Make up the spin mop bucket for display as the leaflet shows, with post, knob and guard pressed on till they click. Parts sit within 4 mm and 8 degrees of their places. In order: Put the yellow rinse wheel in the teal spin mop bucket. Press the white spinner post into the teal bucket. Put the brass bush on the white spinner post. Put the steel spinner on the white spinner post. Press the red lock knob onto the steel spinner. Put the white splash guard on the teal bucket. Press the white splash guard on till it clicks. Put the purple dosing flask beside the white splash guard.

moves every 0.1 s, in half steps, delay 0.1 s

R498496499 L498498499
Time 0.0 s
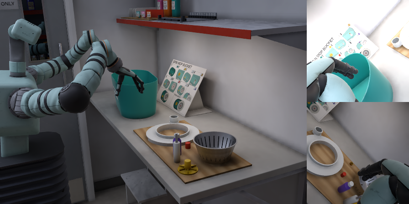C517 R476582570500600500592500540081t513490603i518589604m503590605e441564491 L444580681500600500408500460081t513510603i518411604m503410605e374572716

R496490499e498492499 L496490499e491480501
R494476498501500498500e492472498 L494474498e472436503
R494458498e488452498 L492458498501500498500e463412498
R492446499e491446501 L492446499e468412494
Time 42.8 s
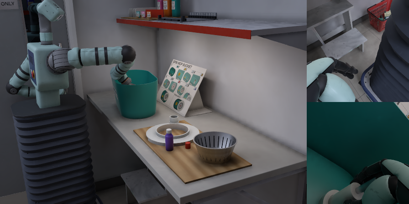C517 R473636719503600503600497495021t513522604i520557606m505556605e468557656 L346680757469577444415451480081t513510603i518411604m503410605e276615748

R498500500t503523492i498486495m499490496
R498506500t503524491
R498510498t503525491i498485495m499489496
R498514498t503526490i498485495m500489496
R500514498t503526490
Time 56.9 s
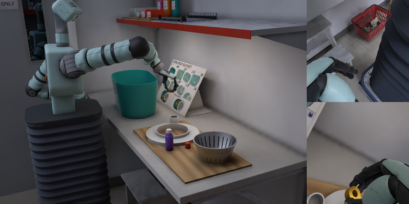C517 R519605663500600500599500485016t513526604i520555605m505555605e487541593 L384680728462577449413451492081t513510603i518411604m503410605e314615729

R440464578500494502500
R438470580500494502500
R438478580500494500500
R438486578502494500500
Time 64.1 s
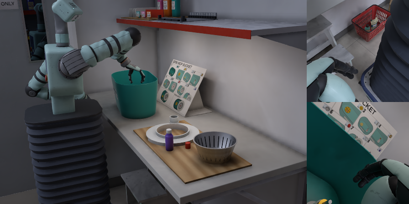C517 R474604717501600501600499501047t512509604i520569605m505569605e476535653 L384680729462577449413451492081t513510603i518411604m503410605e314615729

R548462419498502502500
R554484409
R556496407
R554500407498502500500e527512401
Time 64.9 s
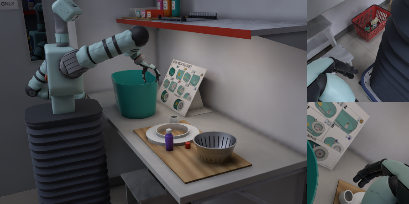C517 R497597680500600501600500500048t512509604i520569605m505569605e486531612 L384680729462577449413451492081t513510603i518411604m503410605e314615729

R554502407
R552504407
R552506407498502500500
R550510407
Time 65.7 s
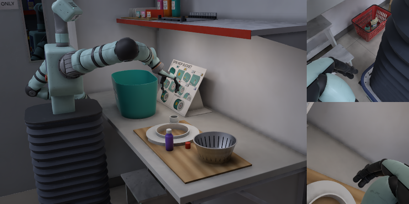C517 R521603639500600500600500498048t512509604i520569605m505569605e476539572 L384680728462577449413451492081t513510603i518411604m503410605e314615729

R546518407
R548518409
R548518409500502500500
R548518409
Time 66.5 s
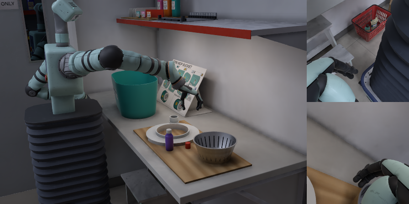C517 R542612598499600500600501497048t512509604i520569605m505569605e463544556 L384680728462577449413451492081t513510603i518411604m503410605e314615729

R546518409e504506502
R546518411
R548518411
R546524413500502500500
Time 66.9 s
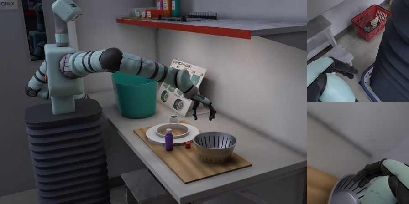C517 R553617577500600500600500497048t512509604i520569605m505569605e464546556 L384680728462577449413451492081t513510603i518411604m503410605e314615729

R542534421
R529544445
R515548472
R504530492
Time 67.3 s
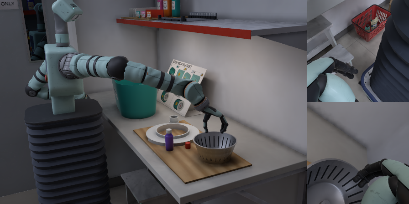C517 R561626562499600500600501496048t512509604i520569605m505569605e469555559 L384680728462577449413451492081t513510603i518411604m503410605e314615729

R500508502
hold
hold
hold
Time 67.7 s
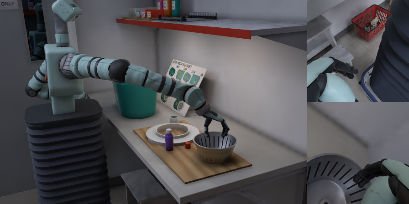C517 R562629561500600500600500496048t512509604i520569605m505569605e471558560 L384680728462577449413451492081t513510603i518411604m503410605e314615729

hold
R498496504
R498494506
R498494506
hold
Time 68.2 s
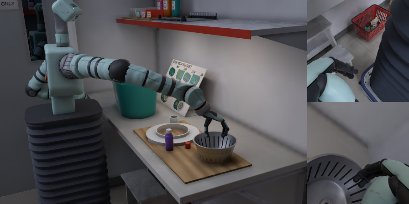C517 R562629562500600500600500496048t512509604i520569605m505569605e471558560 L384680728462577449413451492081t513510603i518411604m503410605e314615729

hold
R498520502
R496542502
R498548500
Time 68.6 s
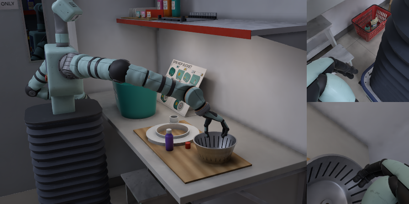C517 R562631562499600500600501496048t512509604i520569605m505569605e471559561 L384680728462577449413451492081t513510603i518411604m503410605e314615729

R498546500
R498542500
R498540502t500504500i500497500m500498500
R498538502t500506500i500495500m500495500
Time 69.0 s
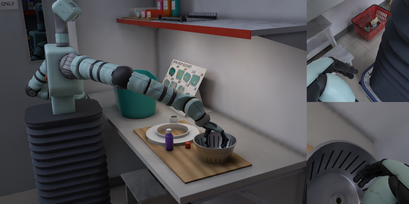C517 R562642562499600500600501496048t512509604i520569605m505569605e473566563 L384680728462577449413451492081t513510603i518411604m503410605e314615729

R498534500
R498528500t500504500i500495500m500495500
R498522500t500504500i500496500m500496500
R498510500i500498500m500499500
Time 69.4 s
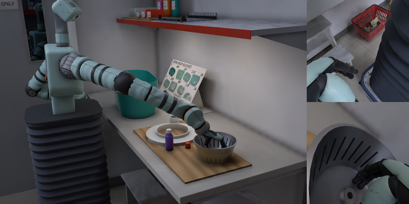C517 R561650562499600500600501496037t512514604i520564605m505564605e474572565 L384680728462577449413451492081t513510603i518411604m503410605e314615729

R496502502t500500501i500498500m500499500
R496502502498500500500t500501500m500499500
Rt501507499i500495499m500496499
Rt501514497i500492498m500492498
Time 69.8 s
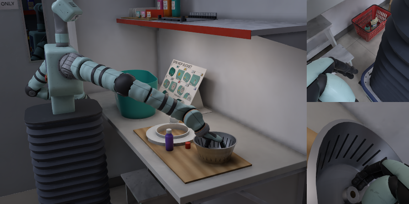C517 R561651562500600500600500495032t512517604i520562605m505562605e474573566 L384680728462577449413451492081t513510603i518411604m503410605e314615729

Rt502516496i499491498m500492498
Rt501513497m500494499
Ri499494499m500495499
Rt501511497
Ri500493499m500495499
R500496502t501512497m500495499
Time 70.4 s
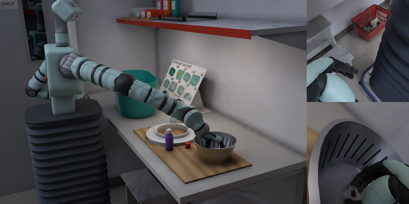C517 R561652562500600500600500495020t513524603i519557604m505556604e474573566 L384680728462577449413451492081t513510603i518411604m503410605e314615729

R500468502
R500434502t501513497i499493499m500494499e494448482
R496406506i498491498m499494498e489428478
R490392516
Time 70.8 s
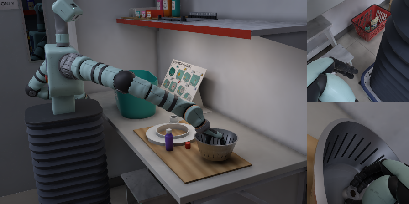C517 R562646562500600500600500496019t513525603i521557605m506556605e473568564 L385680728462577449413451492081t513510603i518411604m503410605e314615729

R479398535t502514496m500493497
R467416555
R458436573
R452454585502498502500
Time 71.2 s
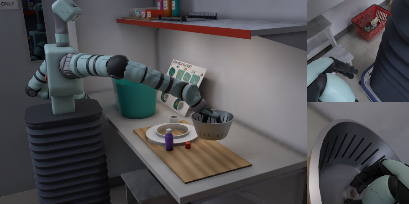C517 R557624571500600499600500495019t513524604i520556605m505555604e467549557 L384680728462577449413451492081t513510603i518411604m503410605e314615729

R450462591
R450466593
R448468593500498500500
R448468593
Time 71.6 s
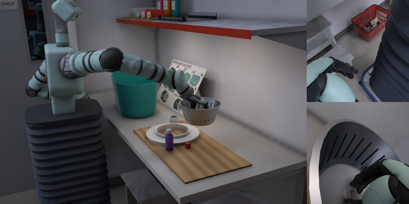C517 R547618588500600500600500496019t513524604i520556605m506555604e464546556 L384680728462577449413451492081t513510603i518411604m503410605e314615729

R450468593
R450468593
R448468593e519484522
R448470591500498502500
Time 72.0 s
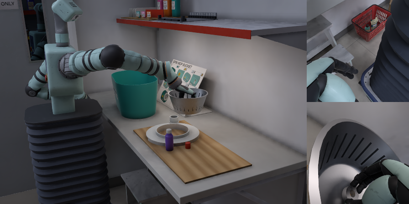C517 R537612608501600500600499497019t513524604i520556605m506555604e465543557 L384680728462577449413451492081t513510603i518411604m503410605e314615729

R450468593
R450468593
R450470591
R450470591
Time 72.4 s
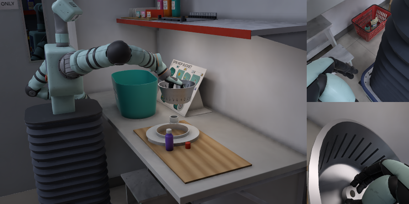C517 R526606627500600499600500497019t513524604i520556605m506555604e470541564 L384680728462577449413451492081t513510603i518411604m503410605e314615729

R448470591
R448470591500498500500e536474567
R450474591
R448476591
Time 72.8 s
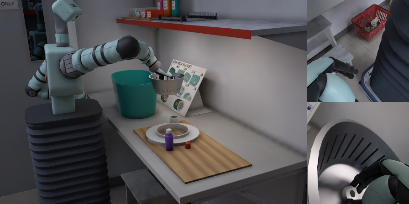C517 R515600647500600500600500498019t513524604i520556605m506555604e479537577 L384680728462577449413451492081t513510603i518411604m503410605e314615729

R448480591
R448486589
R448488589502498502500
R448490589
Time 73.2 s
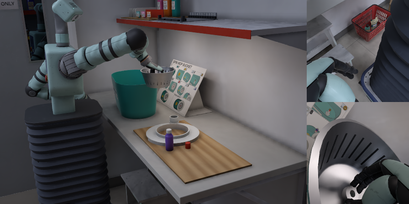C517 R503597668500600499600500498019t513524604i520556605m506555604e485532597 L384680728462577449413451492081t513510603i518411604m503410605e314615729

R446490591500498500500
R446490589
R446492589
R446492589
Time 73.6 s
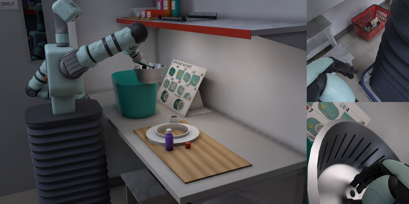C517 R492596688500600499600500499019t513524604i520556605m506555604e485527620 L384680729462577449413451492081t513510603i518411604m503410605e314615729

R448490589502498500500
R448494587e470506591
R452514581
R458538571
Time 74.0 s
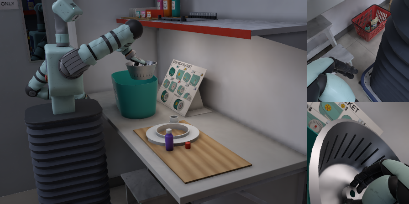C517 R480595708500600499600500500019t513524604i520556605m506555604e478526642 L384680729462577449413451492081t513510603i518411604m503410605e314615729

R471564549502498500500
R485584522
R494580506
R500562498e508550510 Le502500500
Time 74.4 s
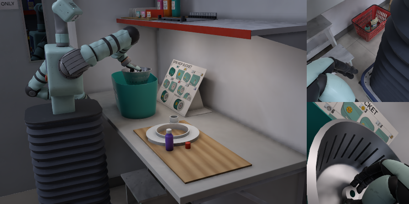C517 R473609720500600499600500500019t513524604i520556605m506555604e474536656 L384680729462577449413451492081t513510603i518411604m503410605e314615729

R500532494
hold
hold
hold
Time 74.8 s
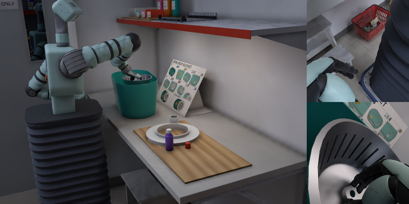C517 R473618720500600499600500501019t513524604i520556605m506555604e475542658 L384680729462577449413451492081t513510603i518411604m503410605e314615728

R500496498
hold
R500498496
R498502494500500498500
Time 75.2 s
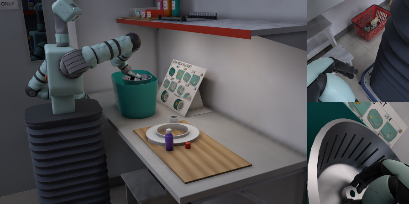C517 R473618720500600499600500501019t513524604i520556605m506555604e475542657 L384680729462577449413451492081t513510603i518411604m503410605e314615729

R496506494
R496506496
R498506496
R498506496
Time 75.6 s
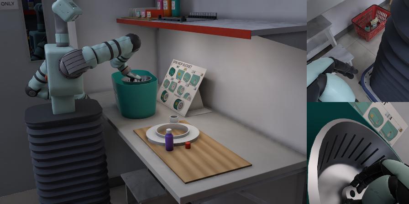C517 R473620720501600499600499501019t513524604i520556605m506555604e475543658 L384680729462577449413451492081t513510603i518411604m503410605e314615729

R498508498
R500508498
R500506498
R498508498
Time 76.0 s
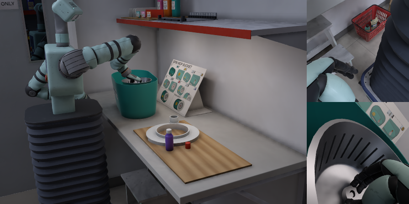C517 R473622720500600499600500501019t513524604i520556605m506555604e475545658 L384680729462577449413451492081t513510603i518411604m503410605e314615729

R498508498
R500508498
R500506498
R498506498
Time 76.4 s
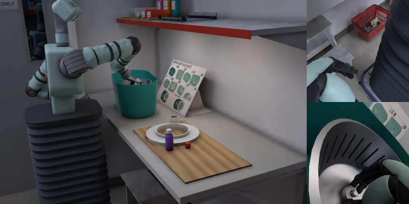C517 R473625720501600499600499501019t513524604i520556605m506555604e475547659 L384680729462577449413451492081t513510603i518411604m503410605e314615729

R498508498
R500508496
R500504498
R498500498
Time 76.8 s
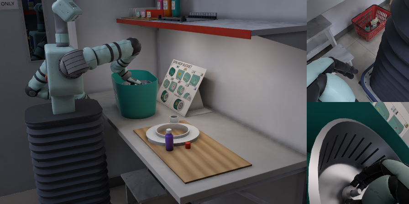C517 R473627720501600499600499501019t513524604i520556605m506555604e475548659 L384680729462577449413451492081t513510603i518411604m503410605e314615729

hold
hold
R500496498
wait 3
R498498498t501512497i500493498m499495499
Rt500504499i500497500m500498500
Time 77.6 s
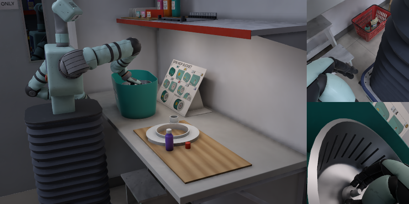C517 R473627720501600499600499501019t513524604i520556605m506555604e475548659 L384680729462577449413451492081t513510603i518411604m503410605e314615729

Rt500499500i500501500m500501500
R500498498t500499500i499501500
Rt500498500i499502500m500502500
Rt500498500i500502500m500503500
Rt500496500i500504500m500505500
Rt500496500i500505500
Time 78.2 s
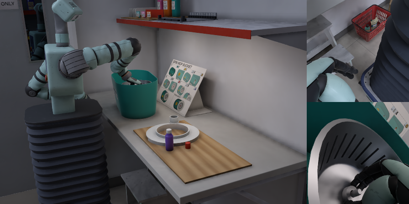C517 R473627720501600499600499501024t512522604i519558605m505557605e475548659 L384680729462577449413451492081t513510603i518411604m503410605e314615729

Rt501496500m500502500
Ri500503500
Rt500499500m500499500
hold
Rt500501500
hold
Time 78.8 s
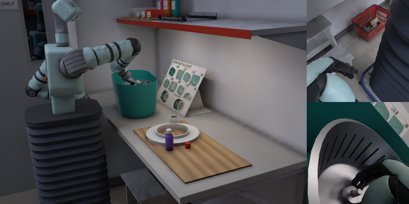C517 R473627720501600499600499501031t513518604i520563605m505560605e475548659 L384680729462577449413451492081t513510603i518411604m503410605e314615729

hold
Ri500499500
hold
R500498494
hold
Ri500499500
R498498496
Ri500499499
Rt500498500i500501499m500502500
R500472498t499491500i500507500m500508500
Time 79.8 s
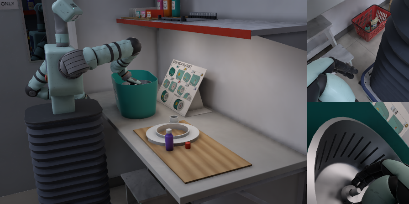C517 R473627719501600499600499501030t513518604i520562605m505560605e475548659 L384680729462577449413451492081t513510603i518411604m503410605e314615729

R500438498t499489501i500507501
R500410496t500493501
R500396492t500498500
R509400474500498500500m500501501
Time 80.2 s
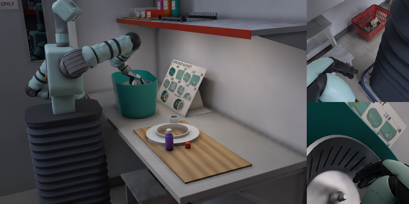C517 R473616719501600500600499501046t512509605i520568605m505567605e475540657 L384680729462577449413451492081t513510603i518411604m503410605e314615729

R523414449e516446438
R534444425e528464419
R544474409e534480407
R547492401498498500500e533496401
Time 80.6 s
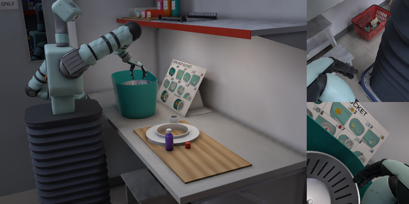C517 R478598709501600500600499502046t512510604i520568605m505569606e478527643 L384680729462577449413451492081t513510603i518411604m503410605e314615729

R547498401
R547502401
R547502401
R545504401498498500500
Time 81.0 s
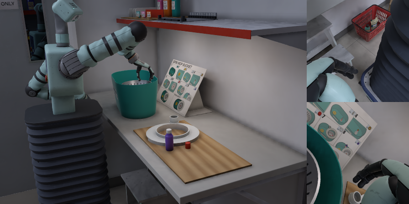C517 R488597688501600500600499503046t512510604i520568605m505569606e485527620 L384680729462577449413451492081t513510603i518411604m503410605e314615729

R545508401
R545516401
R543524403500500500500
R540530407
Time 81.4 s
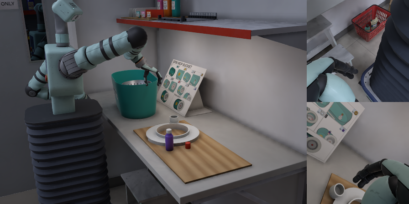C517 R499600667501600500600499504046t512510604i520568605m505569606e485532595 L384680728462577449413451492081t513510603i518411604m503410605e314615729

R540536409498498500500
R540538409
R540538411500500500500
R540538411
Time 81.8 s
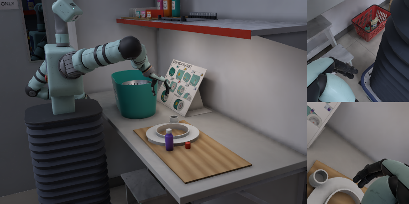C517 R509608646500600499600500506046t512510604i520568605m505568606e478539575 L384680728462577449413451492081t513510603i518411604m503410605e314615729

R540540409500498500500
R540538411
R540538411
R540538411
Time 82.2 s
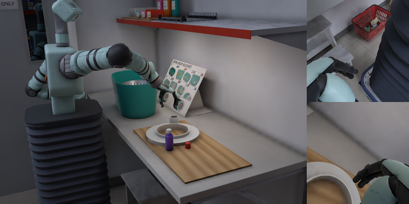C517 R518617626500600499600500507046t512510604i520568605m505568606e469544561 L384680728462577449413451492081t513510603i518411604m503410605e314615729

R540538411500498498500
R542538411
R540540411500498500500
R538544413
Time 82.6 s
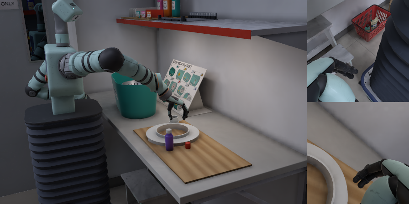C517 R527627606500600500600500508046t512510604i520568605m505568606e463546555 L384680728462577449413451492081t513510603i518411604m503410605e314615729

R538548419e504514500
R526552441e514518508
R515552468
R506534488
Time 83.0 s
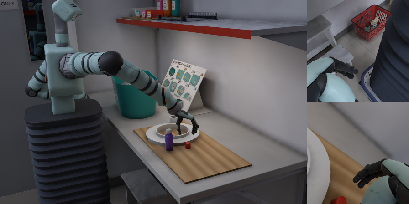C517 R535638589499600500600501509046t512510604i520569605m505568606e463550554 L384680728462577449413451492081t513510603i518411604m503410605e314615729

R500510498
R498498502
hold
hold
